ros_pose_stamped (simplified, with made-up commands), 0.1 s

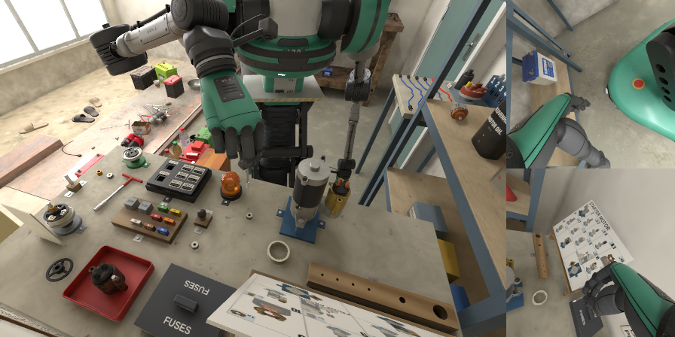R 523 -156 1183, 5 3 -100, 93 37 5, 0, tips 15 40 124, 25 54 126, 6 51 125, -10 42 59, -22 41 53. L 52 311 489, -48 1 -88, -88 1 48, 96, tips 15 12 123, 21 -106 124, 4 -106 125, -13 -107 122, -28 -104 102. Base. Camera 820 -164 1447, -72 5 -70, 6 100 1
right_pose: {position: {x: 0.5226, y: -0.1556, z: 1.1826}, orientation: {x: 0.561, y: 0.827, z: 0.026, w: 0.010}}
right_gripper: {position: 0.0000}
right_thumb: {thumb_x: 0.0152, thumb_y: 0.0403, thumb_z: 0.1245}
right_index: {index_x: 0.0246, index_y: 0.0544, index_z: 0.1256}
right_middle: {middle_x: 0.0064, middle_y: 0.0511, middle_z: 0.1249}
right_ring: {ring_x: -0.0099, ring_y: 0.0416, ring_z: 0.0590}
right_little: {little_x: -0.0216, little_y: 0.0411, little_z: 0.0533}
left_pose: {position: {x: 0.0517, y: 0.3114, z: 0.4890}, orientation: {x: 0.681, y: -0.690, z: -0.178, w: 0.169}}
left_gripper: {position: 0.0960}
left_thumb: {thumb_x: 0.0150, thumb_y: 0.0120, thumb_z: 0.1231}
left_index: {index_x: 0.0211, index_y: -0.1057, index_z: 0.1242}
left_middle: {middle_x: 0.0040, middle_y: -0.1062, middle_z: 0.1253}
left_ring: {ring_x: -0.0125, ring_y: -0.1069, ring_z: 0.1216}
left_little: {little_x: -0.0282, little_y: -0.1044, little_z: 0.1022}
base: {forward: 0.0000, left: 0.0000, turn_left: 0.000}

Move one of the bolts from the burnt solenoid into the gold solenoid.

right_pose: {position: {x: 0.5124, y: -0.0924, z: 1.1833}, orientation: {x: 0.479, y: 0.877, z: 0.031, w: 0.012}}
right_gripper: {position: 0.0002}
right_thumb: {thumb_x: 0.0159, thumb_y: 0.0445, thumb_z: 0.1232}
right_index: {index_x: 0.0229, index_y: 0.0500, index_z: 0.1242}
right_middle: {middle_x: 0.0064, middle_y: 0.0503, middle_z: 0.1245}
right_ring: {ring_x: -0.0100, ring_y: 0.0415, ring_z: 0.0589}
right_little: {little_x: -0.0212, little_y: 0.0411, little_z: 0.0533}
left_pose: {position: {x: 0.0517, y: 0.3117, z: 0.4892}, orientation: {x: 0.681, y: -0.690, z: -0.178, w: 0.169}}
base: {forward: 0.0000, left: 0.0001, turn_left: 0.000}
